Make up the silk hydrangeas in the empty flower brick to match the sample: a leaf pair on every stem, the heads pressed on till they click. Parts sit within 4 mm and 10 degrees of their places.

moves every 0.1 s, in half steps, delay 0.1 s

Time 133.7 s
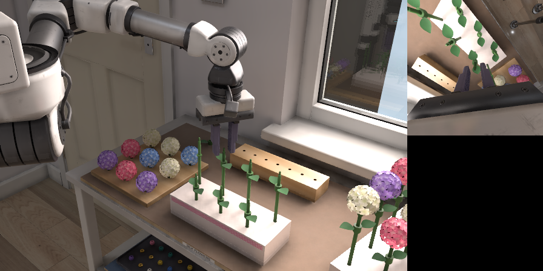C529 R509613451500600500404500472027e422544474

R496532579500544500500
R492556594500552500500
R492552598500556500500
R492546601500558500500
R492544601500558500500
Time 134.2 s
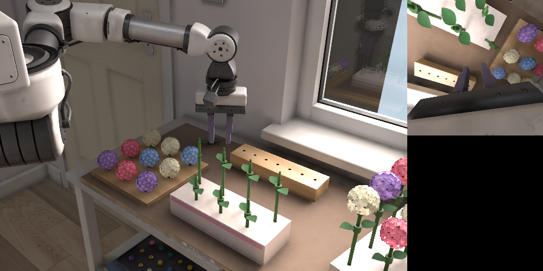C529 R507623474500600499401500517027e418554475

R492544601500558500500
R492544601503558500500
R492544601503558500500
R494542602500558500500
R494542602500558500500
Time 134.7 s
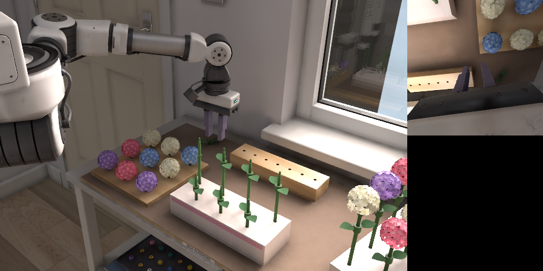C529 R505635503500600499426500567027e419563477

R495544601500558500500
R493542600503558500500
R494540595503556500500
R494532578500546500500
R498522556500532500500
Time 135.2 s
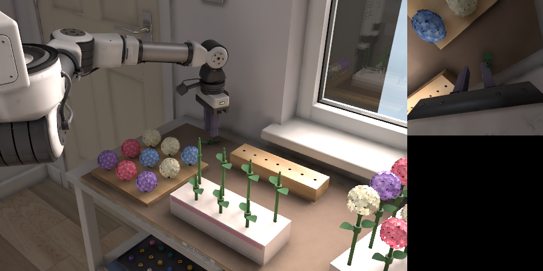C529 R503645525500600499460500592027e428571478

R501510528501516498500
R501502508503506500500
hold
hold
R502500501
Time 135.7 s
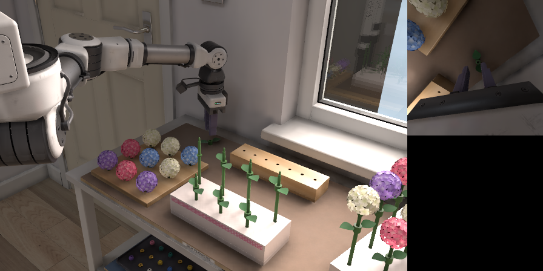C529 R503646528500600500467500594027e430572478

hold
hold
hold
R499514504
R501528508
R501538508
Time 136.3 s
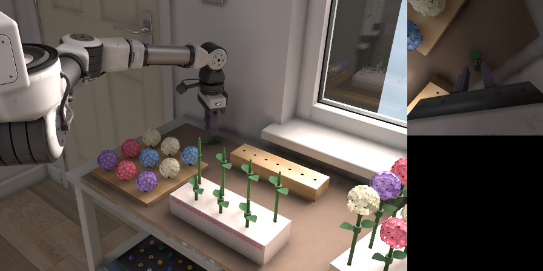C529 R503650530500600500467500594027e431574478

R501538508500502500500
R499534504
R500528503
R500518500
hold
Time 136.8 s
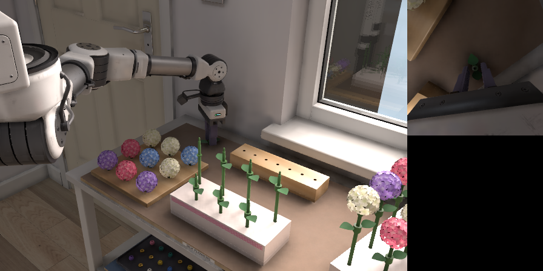C529 R503657530500600500468500595027e433578477

hold
R500498500500500500482
hold
hold
hold
hold
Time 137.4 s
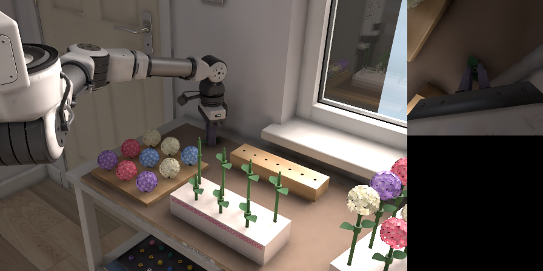C529 R503657530500600500468500595013e433578477

hold
hold
hold
R499480494500502500500
R498460486500508500500
R495444464500522500500
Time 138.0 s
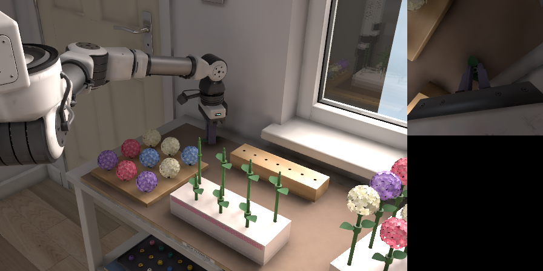C529 R503652528500600501472499596013e431576478

R493442440497538500500e451470499
R492442420497550500500
R490442410497556500500
R490442406499558502500
R488440406499558502500
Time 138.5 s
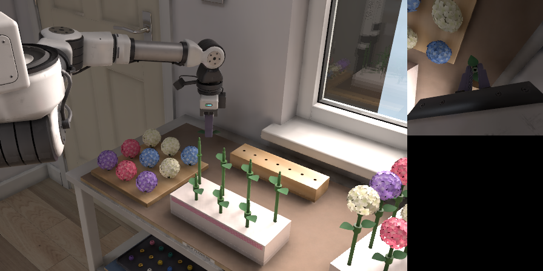C529 R501638510500600501512499599013e418567476

R489438407497558500500
R491436408497558500500
R492434410497558500500
R490434410497558500500
R490434410497556500500
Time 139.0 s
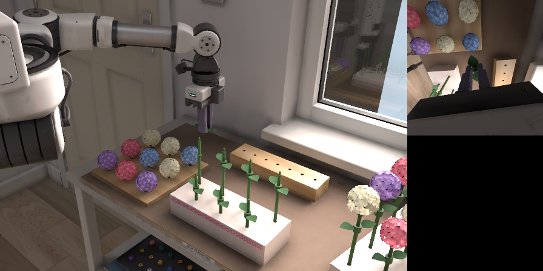C529 R498621486500600501560499580013e409557474

R490436410499556502500
R492444407499558502500
R491452408499558502500e495490496
R493468422497550500500e496498499
R495482444497536500500
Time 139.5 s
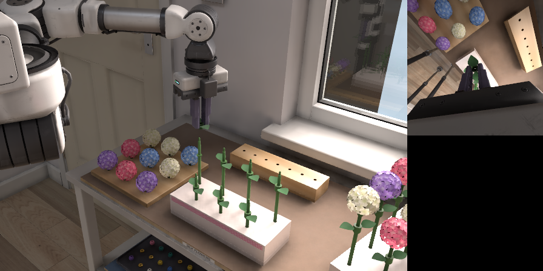C529 R496607462500600500592500539013e406552472

R497494470497520500500
R498498489
R501500498
hold
hold
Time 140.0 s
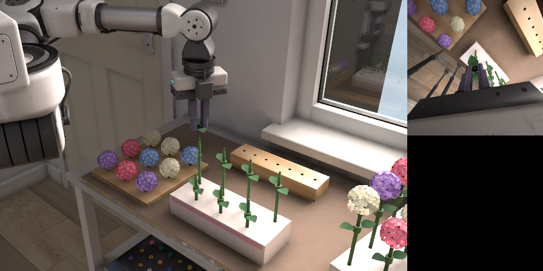C529 R496607460500600500594500534013e407551472

hold
hold
R500514500
R502526501
R502528501
R500522500
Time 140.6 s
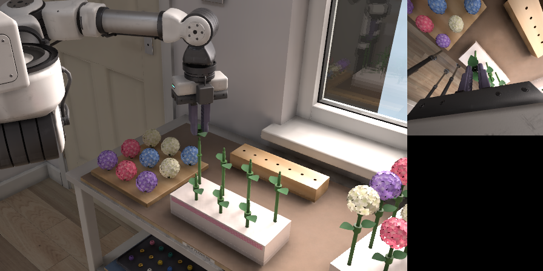C529 R496611460500600499594500534013e407553472

R500518500
R500514500
R500508500
hold
hold
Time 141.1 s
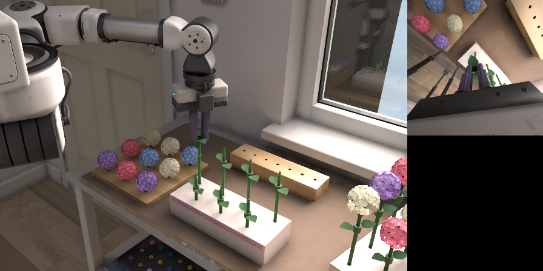C529 R496614460500600500594500534013e407555473

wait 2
R500520500
R500540500
R500548500
R500542500501500498511
R500526500
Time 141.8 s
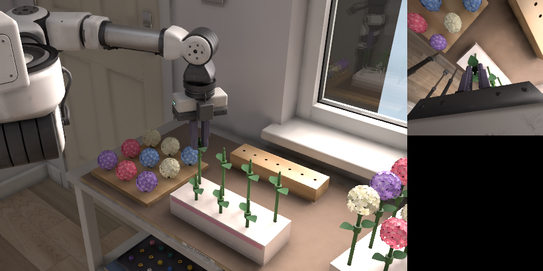C529 R496621460500600500594500534013e407559473

R500510500
hold
R500502500
hold
hold
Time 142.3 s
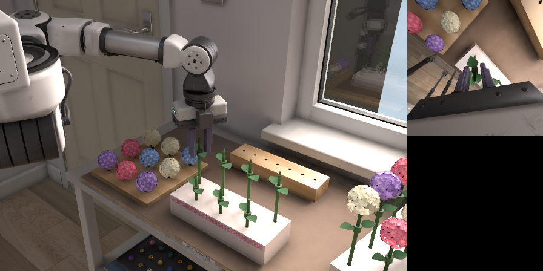C529 R496624460500600500594500534024e407559473

hold
R500476500
R499452504500500500540
R496438519500502500500
R493450537499504502500
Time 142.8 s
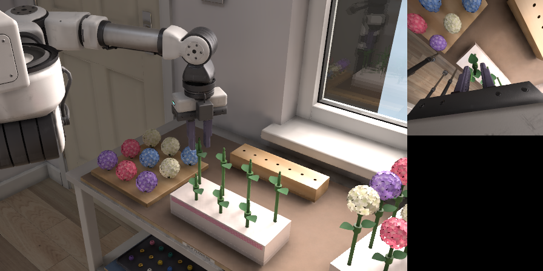C529 R496616461501600500594499534024e406555473

R489494559499506502500
R484544575500506500500
R481572586500508500500
R480574587502508501500
R481572586502508501500
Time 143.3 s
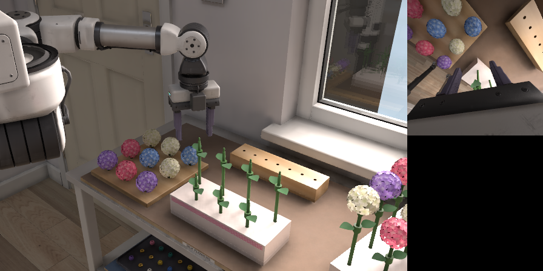C529 R491625480500600500596500528064e402561472

R482570581501508498500
R485558566501506498500
R490540547500504500500
R496520525502504501500
hold
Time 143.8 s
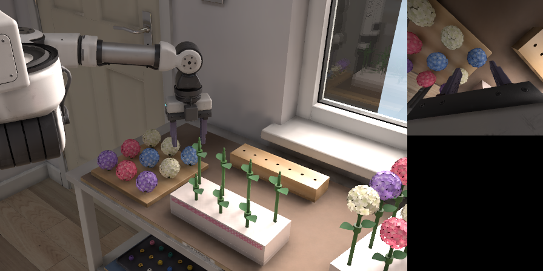C529 R488637495500600500597500523064e402568472

R500500500
hold
hold
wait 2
R502516504
R505532506
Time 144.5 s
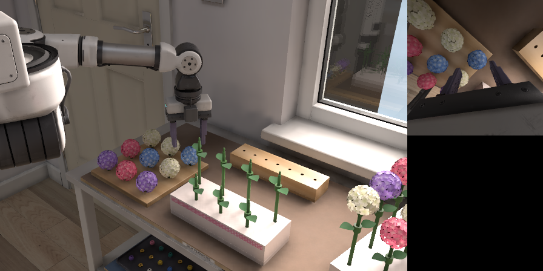C529 R488638495500600500597500523064e402568472

R505542506
R504542505e504532501
R502540501e503532500
R500534500e504518501
R500520500e500506500
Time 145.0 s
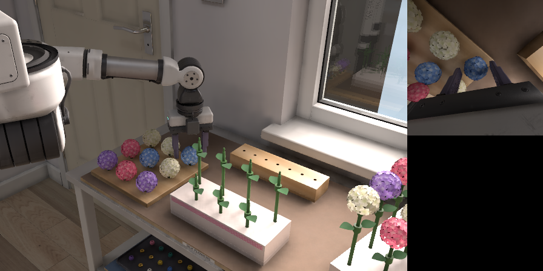C529 R489649496500600500597500523064e404575473

hold
hold
R500500500500500500480
hold
hold
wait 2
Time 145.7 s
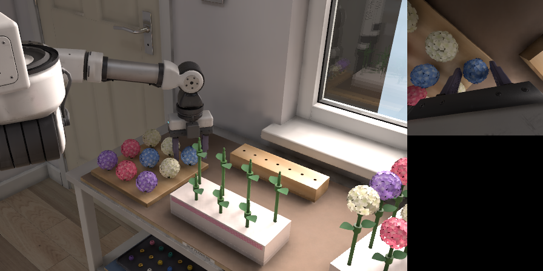C529 R489650496500600500597500523052e404575473

hold
hold
hold
R500478500500500500495
R502456497
R505436486
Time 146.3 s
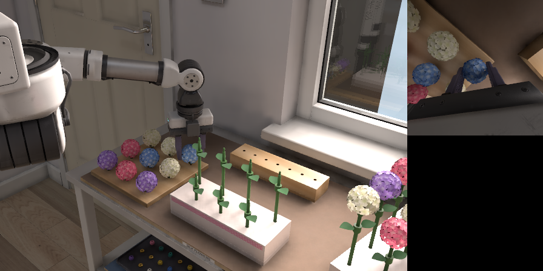C529 R489645496500600500597500523049e403573473

R511426476
R519414462500498500500
R523408450
R525406444
R525408444
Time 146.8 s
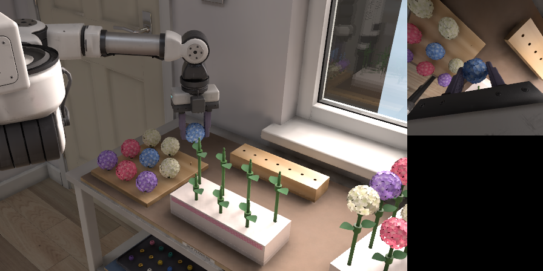C529 R494623486500600501597500524049e405561473

R529414437
R533420429
R537432420498498499500
R539442414
R541452408
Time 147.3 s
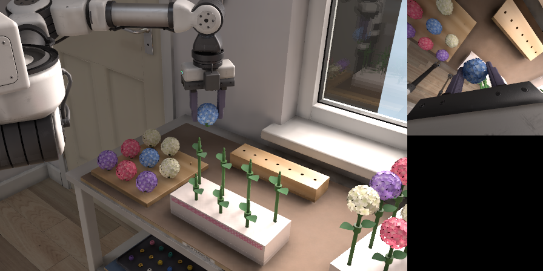C529 R502604467500600500597499524049e412550473

R542458404500498500500
R543474402
R544490401
R543516402
R541538408
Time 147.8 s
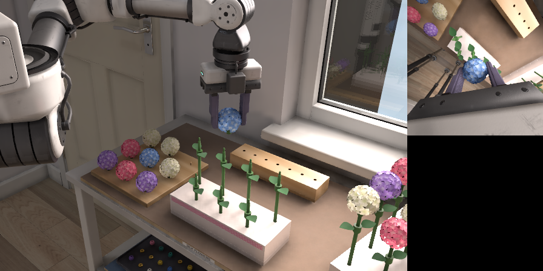C529 R513599441500600501597500525049e429543474

R536558417
R531566428498498499500
R520564453
R510552477
R502530494
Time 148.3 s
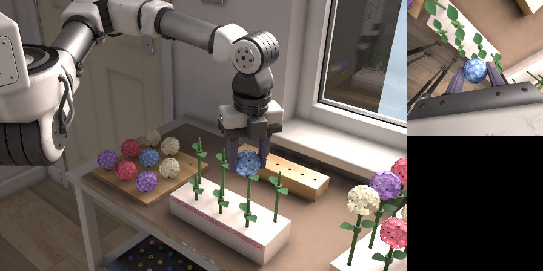C529 R520614426500600500596500526049e444547474

hold
R500500500
hold
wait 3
R502510484
R503522470
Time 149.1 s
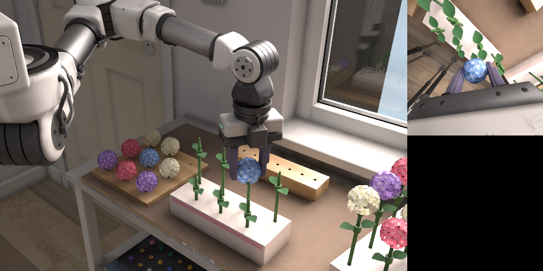C529 R520617424500600500597500526049e445548474

R503528472
R502526487
R501522496
R498518499
R500510500
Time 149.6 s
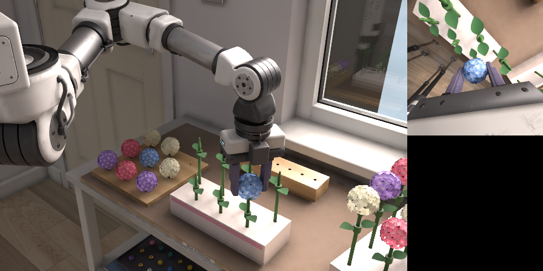C529 R521623421500600500597500526049e449551474

hold
hold
hold
R500508500
R500514500
R500518500
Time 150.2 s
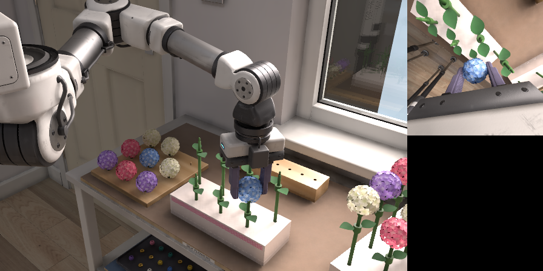C529 R521624421500600500596500526049e449551474

R500518500
R500518500
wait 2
R502508501
R502500501
R502492501
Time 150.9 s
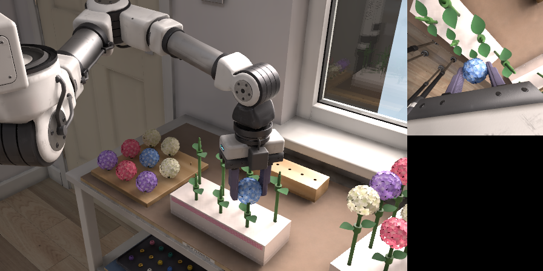C529 R521624421500600500597500526049e449551474

R500486500
R500486500
R500494500
hold
hold
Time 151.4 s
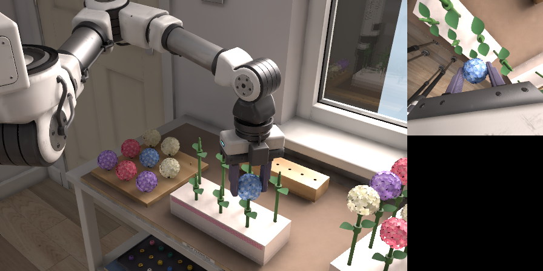C529 R521622421500600500597500526049e449550474

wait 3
R500508500498500499509
R500514500500500500510
R500512500500500500503
R501506498
hold
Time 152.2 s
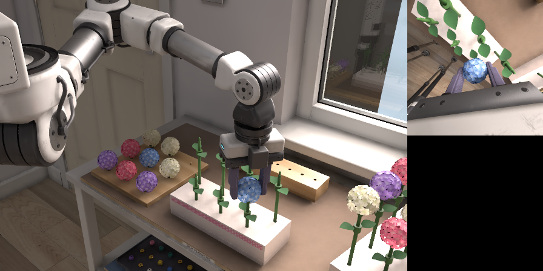C529 R521624421500600500597500526057e449551474

hold
hold
hold
hold
hold
R500478500500500500507
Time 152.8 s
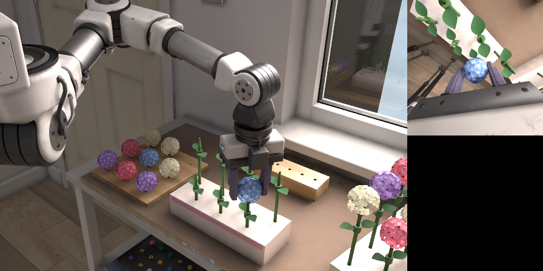C529 R521624421500600500597500526052e449551474

R499454502
R498438503
R493438510500500500512
R477452535
R453470563
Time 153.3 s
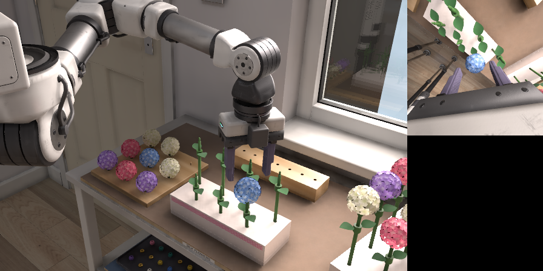C529 R519611424500600500597500526064e443545474

R439486582
R433496590500502500500e390520503
R432500591
R431502593
R431502593
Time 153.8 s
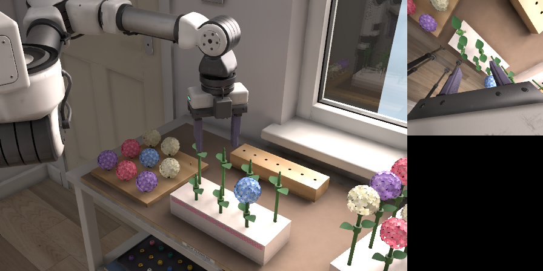C529 R502609447501600500597499525064e415549474

R432506591
R436522587
R439542582
R446566572500502503500
R453582563
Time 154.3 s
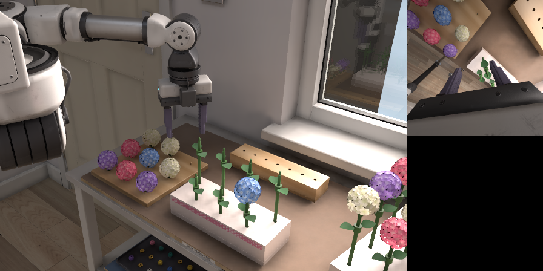C529 R485617469500600500597500525064e395556468

R459592555
R463590550
R471572539
R480552527
R490528513
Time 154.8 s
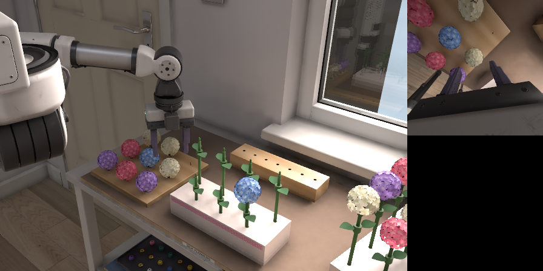C529 R476638481500600500597500524064e389566466

hold
hold
R500498500
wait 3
R500514503
R500530503
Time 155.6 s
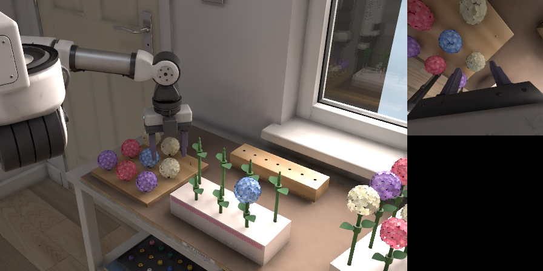C529 R476638481500600500597500525064e389567466

R500540503
R500542500
R500538500e500528500
R500532500
R500518500
